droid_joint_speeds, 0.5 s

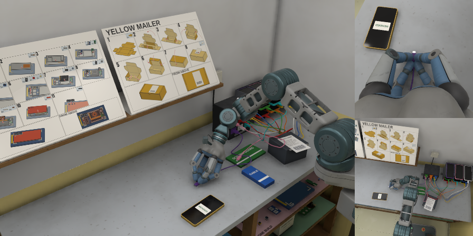R joints 62 33 59 86 -55 33 62, 343 -539 19, 70 11 -71, -37 -78 -50, 9, tips 0 -16 156, 14 0 155, 0 12 154, -12 0 154. Torso joints 578. Base. Camera 1098 218 854, -57 -67 -47, -76 66 -1

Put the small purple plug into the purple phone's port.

[0.00, 0.00, 0.00, 0.00, 0.00, 0.00, 0.00, 1.00, 0.000, 0.009, -0.004, -0.015, 0.000, -0.008, 0.000, -0.015, -0.009, 0.015, 0.000, -0.008, 0.000, 0.000, 0.000, 0.000]
